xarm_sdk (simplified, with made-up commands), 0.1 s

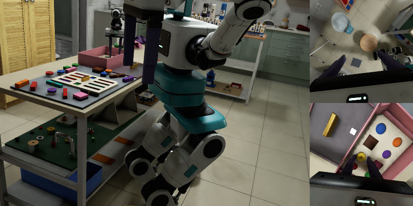R 138 -669 66, 0 0 -100, 94 -34 0, 45. L 405 472 324, 0 0 -100, 0 -100 0, 128. Base. Camera 629 1069 508, -39 -84 -38, -92 38 10
right.set_servo_cartesian([137.9, -669.1, 65.6, -180.0, 0.1, 70.2])
right.set_gripper_position(296)
left.set_servo_cartesian([405.4, 471.7, 324.3, -180.0, 0.0, 0.0])
left.set_gripper_position(850)
base.move(0.0, 0.0, 0.0)

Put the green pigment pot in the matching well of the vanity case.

right.set_servo_cartesian([148.4, -665.5, 103.3, -179.9, 0.1, 70.2])
right.set_gripper_position(349)
base.move(-0.3, 0.1, 0.0)
